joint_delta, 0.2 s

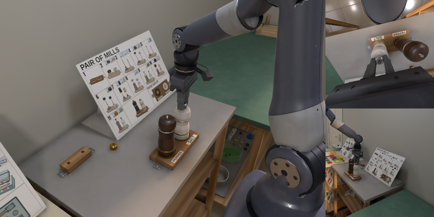R joints 22 25 96 0 59 -27, 431 -146 160, 0 0 -100, -10 100 0, 24. Torso joints 532. Base. Camera 95 489 648, 45 -68 -58, -83 -55 1

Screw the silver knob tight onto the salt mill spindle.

R500501500500503767476 B500500500
